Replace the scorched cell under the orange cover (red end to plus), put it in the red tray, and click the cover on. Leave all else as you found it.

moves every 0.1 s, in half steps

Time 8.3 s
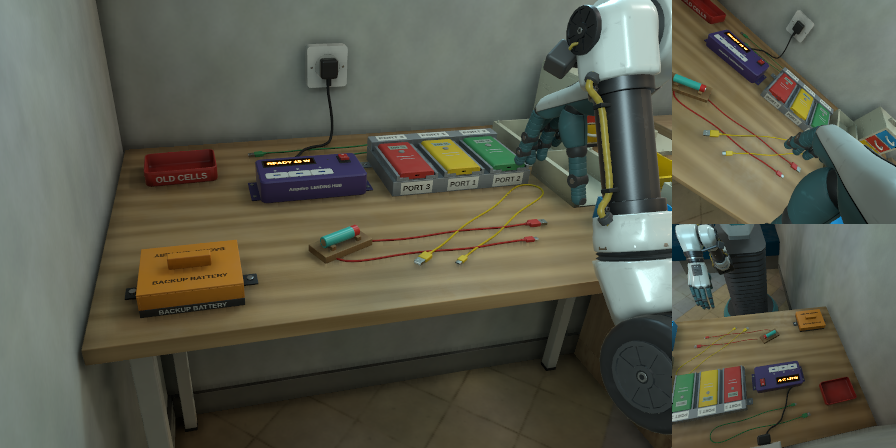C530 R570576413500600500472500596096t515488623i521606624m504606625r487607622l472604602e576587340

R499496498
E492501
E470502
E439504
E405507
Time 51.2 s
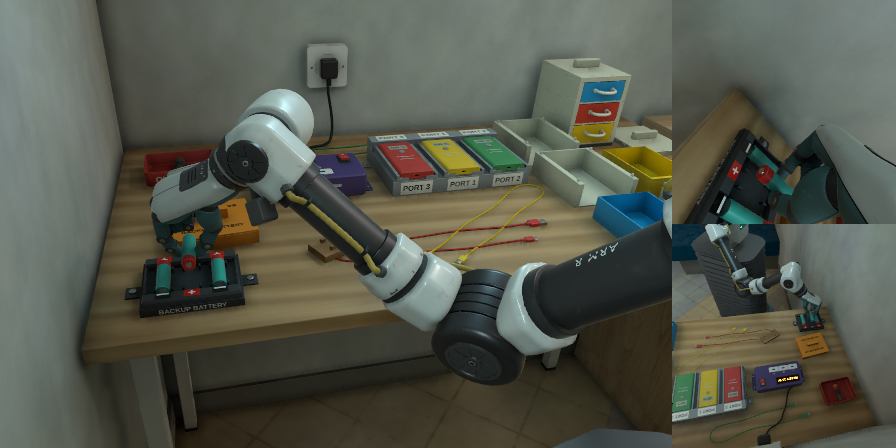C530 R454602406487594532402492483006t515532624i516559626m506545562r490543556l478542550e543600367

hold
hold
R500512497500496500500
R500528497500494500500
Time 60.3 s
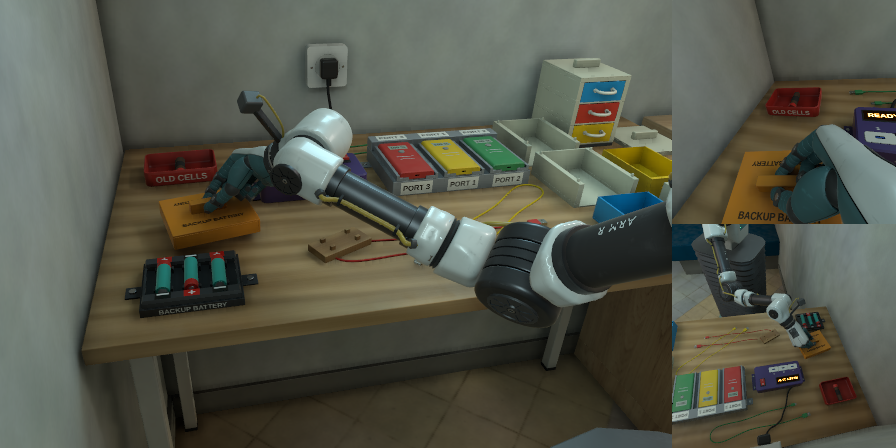C530 R454603443431569480475503597000t514536623i518559625m506544570r490540562l479539556e558595384

R503428447500504500500t505526489i503474488m500500497r500500497l500500498
R504444416500506500500m500500497r500500497l500500498
R503468395500508500500
R504488385500510500500t506526489m500500497r500501497l500501498
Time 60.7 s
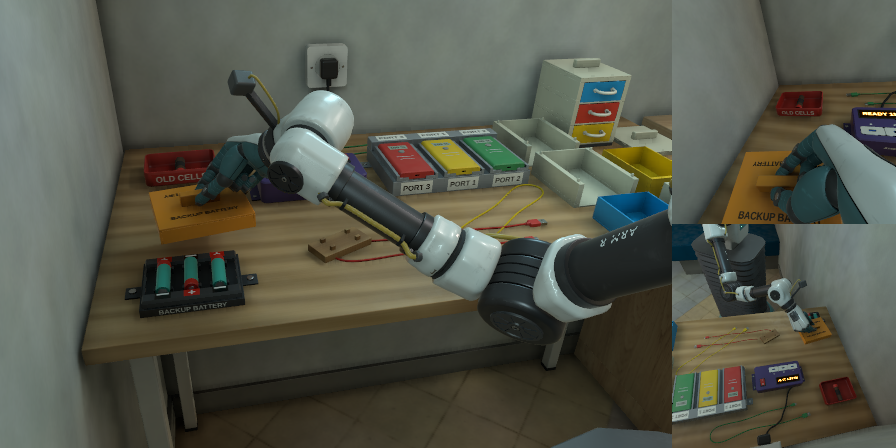C530 R455595428430570484480503598000t514536624i517559625m506544567r491540559l479540553e558598380

R503498386500510500500
R503506405500508500500m500500497
R502512420500506500500m500501498r499501499l500501499
R503514442
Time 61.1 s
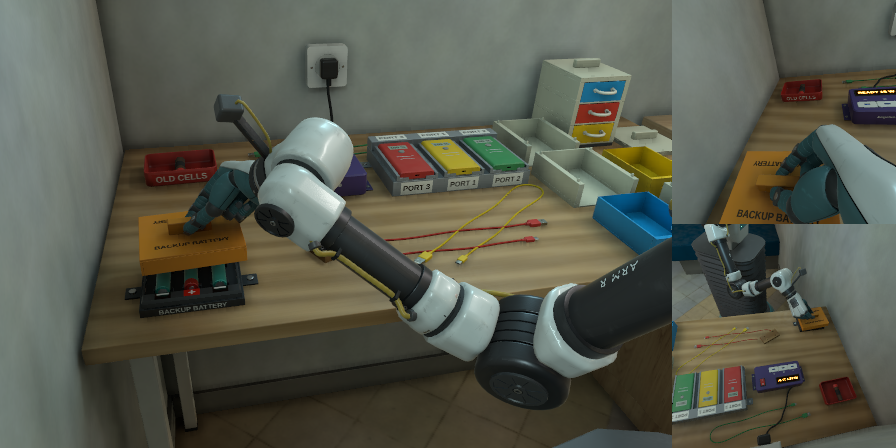C530 R455596412429569488485503599000t515536624i517559625m507544564r490541557l479541552e555607365

R501512456500502500500
R501506477m500500499r500502499l500501499
hold
hold
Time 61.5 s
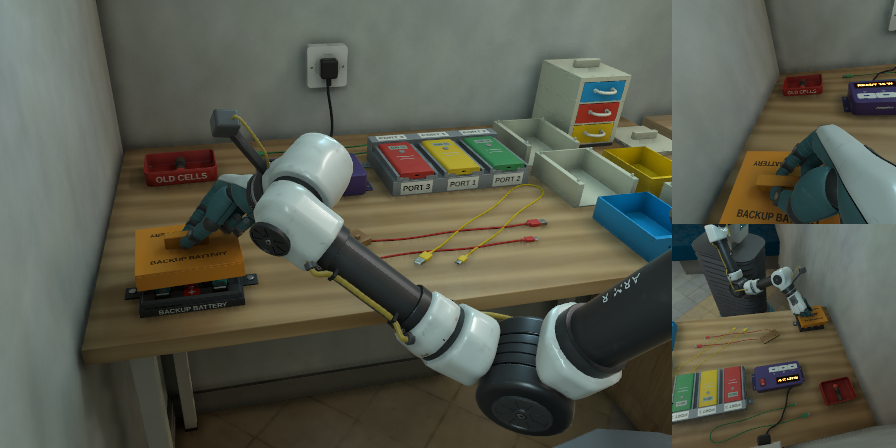C530 R455598407429570488486503599001t515536624i517559625m507545563r490543556l478542551e554610359

R501506496497506497500
R501518493495512496500
R499526492
R501528496
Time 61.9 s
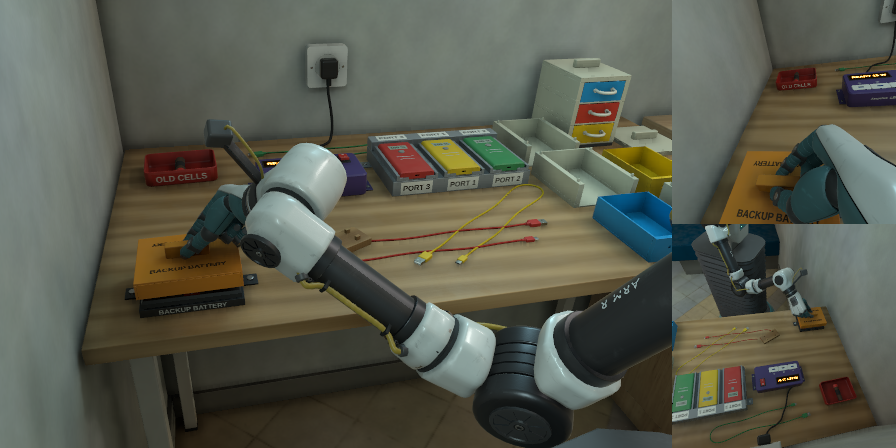C530 R455601406430571490492505600001t515536624i517559625m507545563r490543556l478542551e552610356

R503524497
R503522500
R501512498
Rt506526489
